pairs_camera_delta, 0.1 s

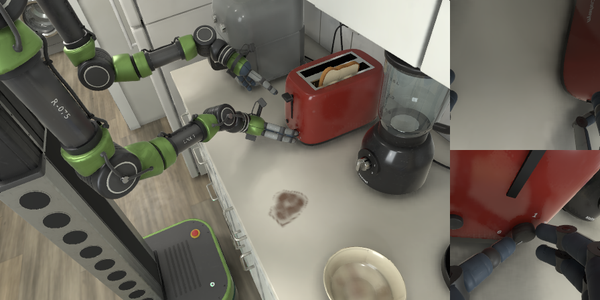R 201 -45 950, 97 25 4, -1 19 -98, 19, tips 0 -18 145, 12 18 146, -12 17 146. L 121 -208 1047, 68 52 52, 42 30 -86, 126, tips 0 75 145, 12 -74 147, -12 -74 147. Camera 1623, -17 -67 -72

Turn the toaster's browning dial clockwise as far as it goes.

R: position x=+1 y=+0 z=+0 rotation rx=+0.1 ry=+0.1 rz=+0.0 grip=-19 thumb thumb_x=+0 thumb_y=+12 thumb_z=-5 index index_x=+0 index_y=-10 index_z=-4 middle middle_x=+0 middle_y=-9 middle_z=-4 | L: position x=+0 y=+0 z=+0
